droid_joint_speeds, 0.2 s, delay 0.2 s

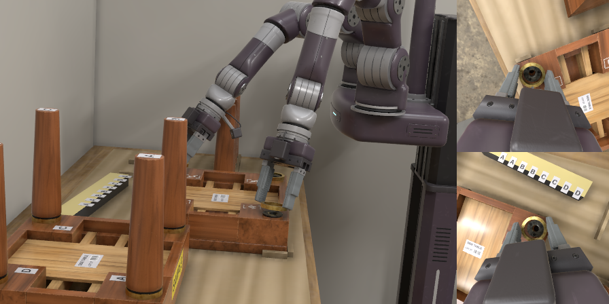R joints -46 51 32 48 -36 17 48, 534 247 963, 52 29 -80, 49 -87 0, 54. L joints 55 18 44 97 35 -3 -31, 302 540 959, 21 34 -92, 86 -51 0, 54. Torso joints 786. Base. Camera 344 2016 1391, 4 -97 -22, -100 -5 6

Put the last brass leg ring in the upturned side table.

[0.00, 0.00, 0.00, 0.00, 0.00, 0.00, 0.00, 0.54, 0.00, -0.02, 0.00, 0.02, 0.00, 0.00, 0.00, 0.53, 0.000, 0.000, 0.000, 0.00]
